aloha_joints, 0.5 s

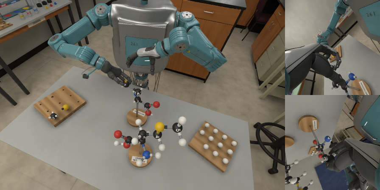R joints 61 50 -57 119 101 -44 -144, 461 -42 266, 67 74 -11, -66 51 -55, 29, tips 15 25 124, 24 68 126, 7 70 125. L joints 81 31 -52 106 104 -78 -29, 408 27 324, 5 -19 -98, 18 97 -18, 96, tips 15 12 123, 23 -105 124, 6 -106 125. Torso joints 353. Base. Camera 951 66 779, -64 -3 -77, -10 99 5
[1.411, 0.536, -0.913, 1.842, 1.817, -1.363, -0.504, 1.00, 0.015, 0.012, 0.123, 0.023, -0.105, 0.124, 0.006, -0.106, 0.125, 1.067, 0.869, -0.997, 2.074, 1.764, -0.773, -2.511, 0.30, 0.015, 0.025, 0.124, 0.024, 0.068, 0.126, 0.007, 0.070, 0.125, 0.353, 0.000, 0.000, 0.000]

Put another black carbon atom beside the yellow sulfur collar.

[1.411, 0.536, -0.913, 1.843, 1.816, -1.363, -0.504, 1.00, 0.015, 0.011, 0.123, 0.023, -0.105, 0.124, 0.006, -0.106, 0.125, 1.054, 0.847, -1.002, 2.061, 1.754, -0.757, -2.516, 0.14, 0.016, 0.030, 0.123, 0.023, 0.064, 0.125, 0.006, 0.068, 0.124, 0.353, 0.000, 0.000, 0.000]
